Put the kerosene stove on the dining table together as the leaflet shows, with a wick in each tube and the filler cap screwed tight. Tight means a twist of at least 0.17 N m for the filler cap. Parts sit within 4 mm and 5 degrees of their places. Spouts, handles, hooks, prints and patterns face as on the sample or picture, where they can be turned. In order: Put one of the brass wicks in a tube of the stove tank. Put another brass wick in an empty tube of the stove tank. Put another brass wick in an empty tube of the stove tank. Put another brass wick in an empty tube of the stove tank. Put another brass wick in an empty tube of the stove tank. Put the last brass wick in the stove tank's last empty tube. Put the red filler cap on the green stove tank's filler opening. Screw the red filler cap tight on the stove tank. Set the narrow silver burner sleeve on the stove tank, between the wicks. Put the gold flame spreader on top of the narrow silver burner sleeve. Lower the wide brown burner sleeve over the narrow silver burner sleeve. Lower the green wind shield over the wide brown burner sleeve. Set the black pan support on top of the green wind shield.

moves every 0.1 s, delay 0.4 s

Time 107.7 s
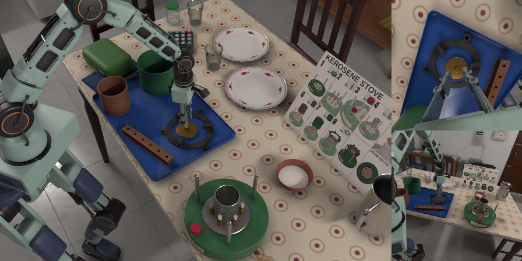C550 R483784506499600500473500404034e427650486

R500506500
R500513499
R500514499
R500511500
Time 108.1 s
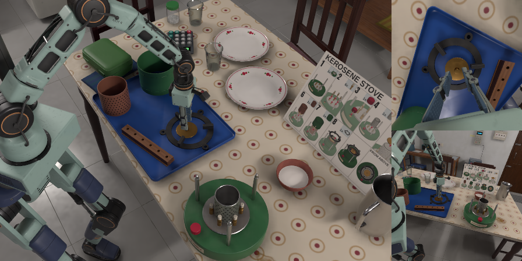C550 R483785506500600500474500403034e427651486

R500507501
R500503500
hold
hold
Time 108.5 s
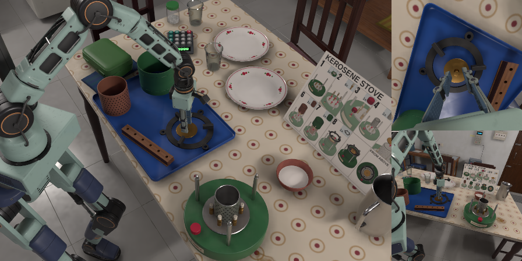C550 R483790505499600500474500403034e429654486

R500500500500500500475
hold
hold
hold
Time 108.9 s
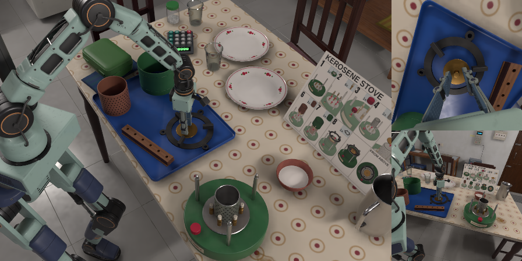C550 R483791505500600500474500403034e429654486

hold
hold
R500498500
R500489500
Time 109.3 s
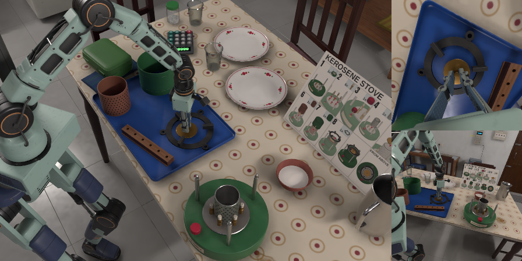C550 R483791505500600500474500403015e429654486

R500477500
R501467497
R502463491
R507463477
